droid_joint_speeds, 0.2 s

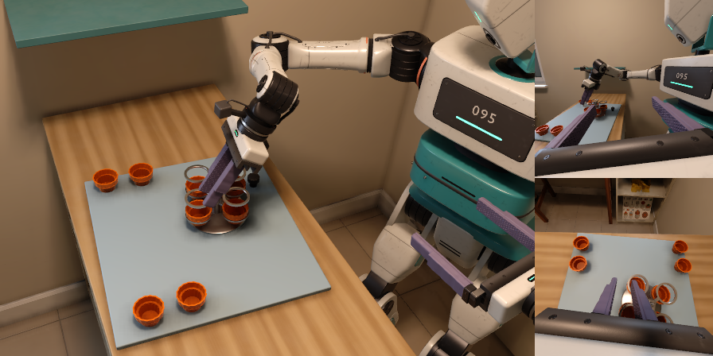R joints 80 52 -67 106 -122 98 73, 562 -319 145, 45 -23 -86, -46 -89 0, 33. L joints 39 35 -11 98 -50 90 -44, 402 105 283, -25 -97 -7, -96 23 14, 128. Torso joints 310. Camera 1064 321 901, -54 -52 -66, -72 69 5

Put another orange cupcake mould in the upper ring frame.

[-0.05, -0.51, -0.12, -0.59, -0.22, -0.41, -0.41, 0.46, 0.00, 0.00, 0.00, 0.00, 0.00, 0.00, 0.00, 0.00, 0.000]
